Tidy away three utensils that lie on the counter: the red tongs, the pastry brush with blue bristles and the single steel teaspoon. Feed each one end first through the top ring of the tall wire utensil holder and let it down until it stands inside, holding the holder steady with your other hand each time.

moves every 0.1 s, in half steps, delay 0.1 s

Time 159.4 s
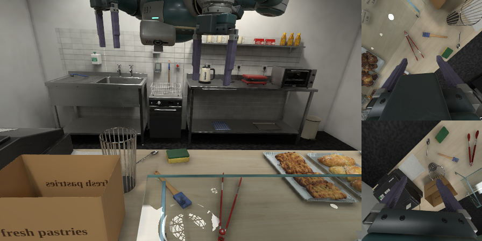C522 R442504417500600500574500433080e421456467 L520521370500600500426500567080e563467403

hold
R500504500 L500506500
R500518500e500518500 L500518500e500518500
R500536500e500536500 L500534500e500536500
R500548500e500546500 L500546500e500544500
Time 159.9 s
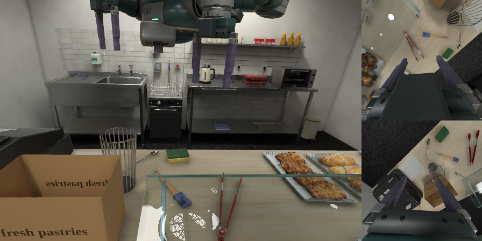C522 R442507417500600500574500433080e420457467 L520524370500600500426500567080e563468403

R500550500e498546500 L500550500e500542500
R500546500e498542500 L500546500e500540500
R500538500e500536500 L500538500e500536500
R500532500e500534500 L500532500e500534500
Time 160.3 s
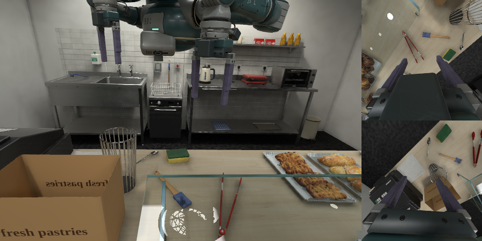C522 R442517417500600500574500433080e420467467 L520534370500600500426500567080e563478403

R500532500e500534500 L500532500e500534500
R500530500e500532500 L500530500e500532500
R500520500e502524500 L500520500e500530498
R500506500e502510500
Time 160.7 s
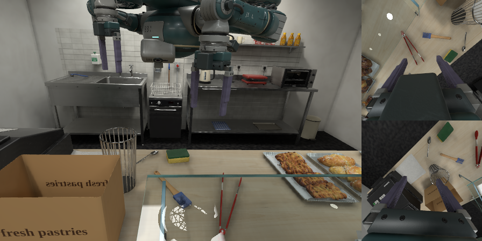C522 R442523417500600500574500433080e420474467 L520540370500600500426500567080e563485403

hold
hold
hold
R500504498500502500460 L498504504500502500466
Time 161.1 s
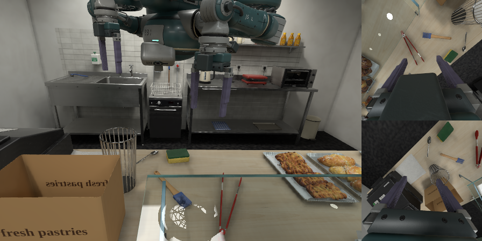C522 R442523417500600500574500433080e421475467 L520540370500600500426500567080e563487403

R499514490496508496460 L484520519496514500500
R500526480493516489460 L467540535492532499500
R500536472489526483500 L452556546488550499500
R503540466486534477500 L442564550484562499500
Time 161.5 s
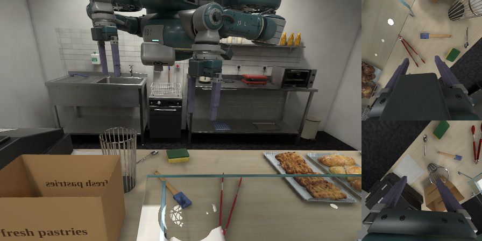C522 R442527414505600497568494427076e420477467 L515546375501600496438504578066e564487404

R503538464484540473462 L438566549482570497500
R503536464484542471500 L438566547482572495500
R505532464484544471500 L442566548483574493500
R505530466486544469500 L446566548481574490500
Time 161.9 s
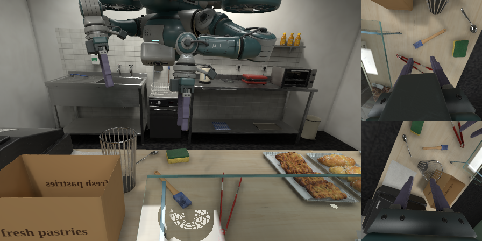C522 R443535407522596482541474413040e416485470 L502560385499599483484516597046e559498403

R503528468489546467500 L450566552479574490500
R500526470491546467500 L453564558479572490500
R500524470491546467500 L459560563479570488500
R498524472493546465500 L461558567479570488500
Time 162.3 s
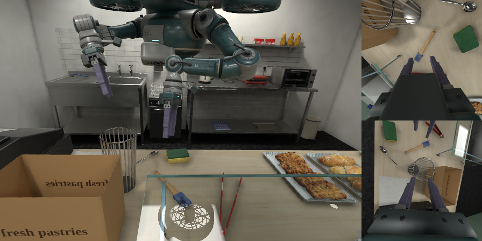C522 R443540401534588467507463407034e413494474 L493573395494596472532528590046e551512405

R498522474495546465500 L464554569477570488500
R496522474495548463500 L468550574475570488500
R494522475495548463500 L472542576471572486500
R494520477495546463500 L476536576469570485500
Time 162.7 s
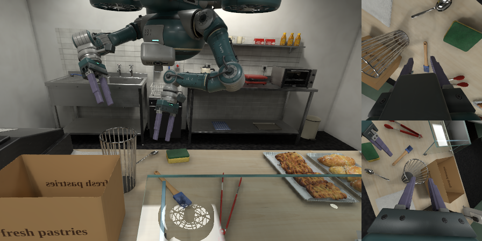C522 R443546394541575448460464416034e412503479 L484586413484590460579536550046e544523411

R492522477497546462500 L478532574467570483500
R490522479499548460500 L480530573465572483500
R489524481499548460500 L483528567463570483500
R489526483497546460500 L487526565459570483500
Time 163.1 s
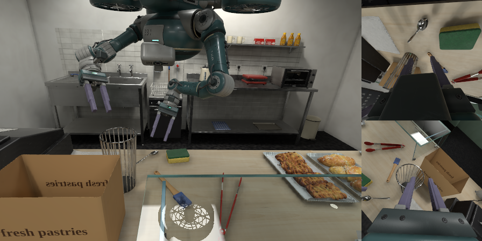C522 R441550389540562433426479436034e413511484 L480592429470581450595531494046e537531419

R489528483499542464500e525542518 L489528557455566482500
R491530483499536468500e529536512 L492530548455560482500
R497528484498528476500 L491532531461546485500
R501524486499518486500 L493530513473532490500
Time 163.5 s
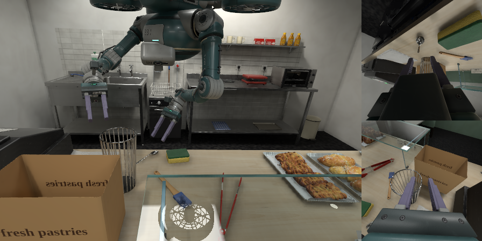C522 R439557386534552422408501461034e417519488 L478599440455568443583509445046e530536428

R501514492501510492500 L496520504487516493500
L500508500496506498500
hold
hold
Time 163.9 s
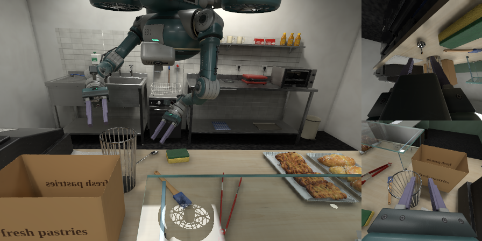C522 R439559384532550419406506467034e420521488 L477602441450564441576500435046e528537432

R505516490 L496518496
R509532483 L493536491
R514538477 L491546489500502500500
R512540477 L491548487
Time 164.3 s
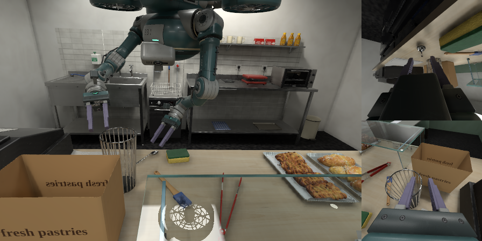C522 R440562383532550419406506467034e423521485 L476606440450564441577500436046e527538433

R510538477 L491544487
R508534481 L491538489
R505520488 L494522494
hold
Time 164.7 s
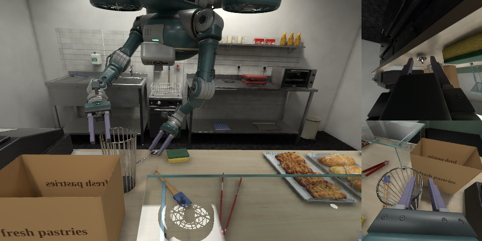C522 R442570378532550419406506467034e431520477 L474615438450564442576500435046e524539437

hold
R498500500500500502496 L500500500500500498496
hold
hold
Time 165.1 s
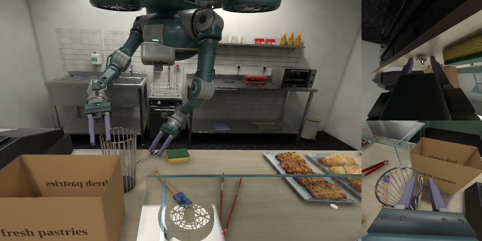C522 R443571377532550419406505466034e433519476 L474616437450564442576500435046e524539438

R500500500500500500496 L500500500500500500496
R500500500500500500496
R500500500500500500496 L500500500500500500496
R500500500500500500496
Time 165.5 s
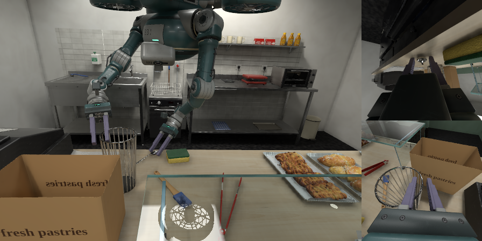C522 R443571377531550419406505466024e433519476 L474616437450565442576500435035e524539438

R500500500500500500496 L500500500500500500496
R500500500500500500496
R500500500500500500496 L500500500500500500496
R500500500500500500496
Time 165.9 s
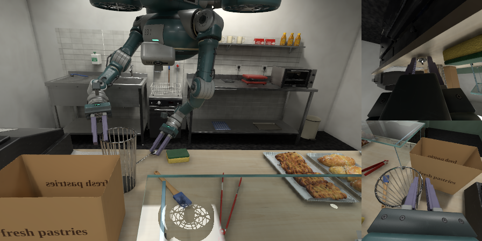C522 R443571377531550419406505466016e433519476 L474616437451565442576500435028e524539438

R500500500500500500496 L500500500500500500496
R500500500500500500496
hold
R500500500500500500497
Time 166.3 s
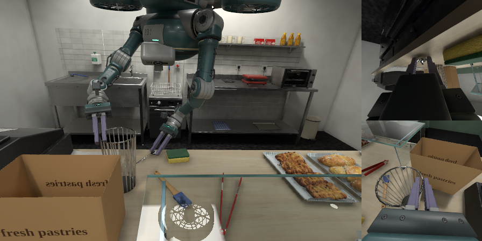C522 R443571377531550419406505466010e433519476 L474616437451565442576500435028e524539438

hold
hold
hold
L505468492506494504500e509492467
L510434481511486511500e523482438
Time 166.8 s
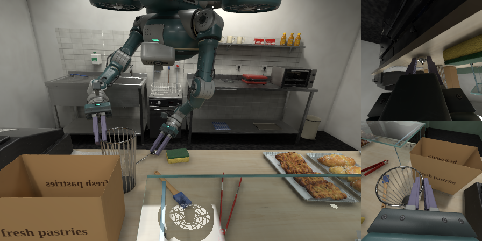C522 R443571377531550419406505466009e433519476 L474616437451565442576500435028e524539438

L519416457519476516500
L527412440522466520500
L528414424526458524500
L526422420528454526500
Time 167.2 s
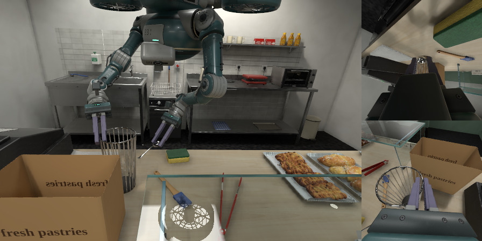C522 R443571377531550420406505466009e432519476 L479598428454568443586519453028e532533422

L521426417530452528500
L515430417532450531500
L507430416532448533500
L500432420531446535500
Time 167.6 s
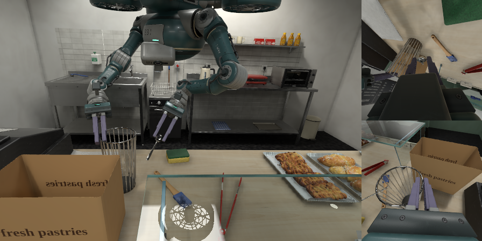C522 R443571377531550420406505466009e432519476 L483582410460573444590544493028e544521410

L492434425533446535500
L484432428535446535500
L477428434535446535500
L473428440535446535500
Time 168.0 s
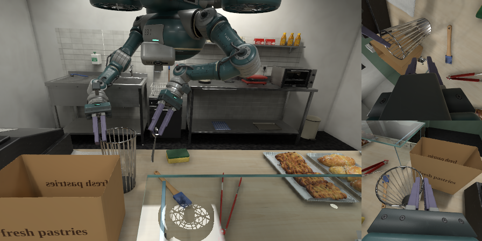C522 R443571377531550420406505466009e432519476 L480568394463577448570560539028e551509403

L468426449537446537500
L463424457537446537500e490464479
L458422469539446535500
L456422478543446536500
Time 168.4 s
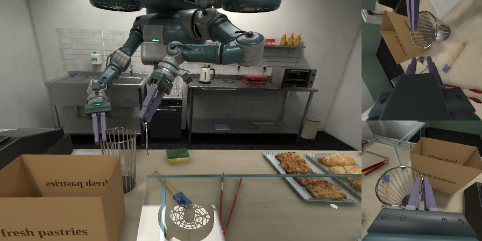C522 R443571377531550420406505466009e432519476 L474554385462580454535559573028e551501399

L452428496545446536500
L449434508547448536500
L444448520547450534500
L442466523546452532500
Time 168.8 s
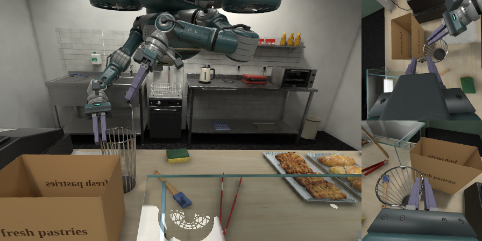C522 R443571377531550420406505466009e432519476 L463536384456583466483529594028e544498396

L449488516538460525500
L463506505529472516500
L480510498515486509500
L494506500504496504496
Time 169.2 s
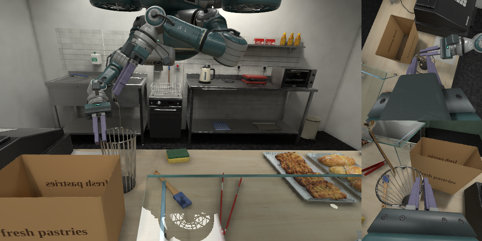C522 R443571377531550420406505466009e432519476 L454534386451583475458502591025e536501395

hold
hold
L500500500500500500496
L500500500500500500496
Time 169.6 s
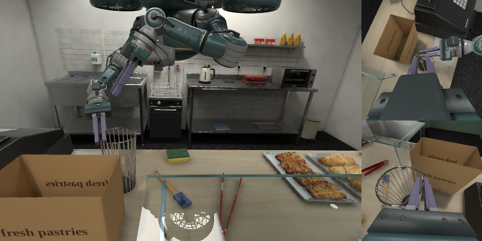C522 R443571377531550420406505466009e432519476 L453535386449583476456500590019e536502395

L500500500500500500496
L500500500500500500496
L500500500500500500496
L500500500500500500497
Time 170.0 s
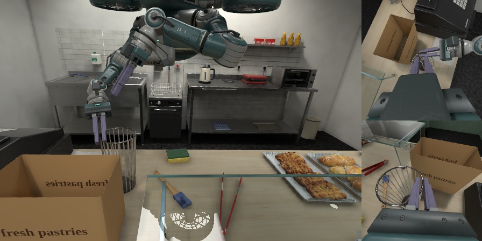C522 R443571377531550420406505466009e432519476 L453535386449583476456499590013e536502395

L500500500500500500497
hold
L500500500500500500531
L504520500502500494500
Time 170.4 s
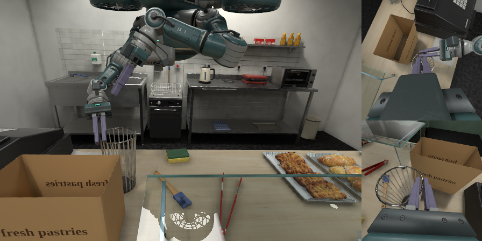C522 R443571377531550420406505466009e432519476 L453535386449583476456499590005e536502395

L508548503505500486500
L508574503508500479500
L506588502508500475500
L506590500508498475500
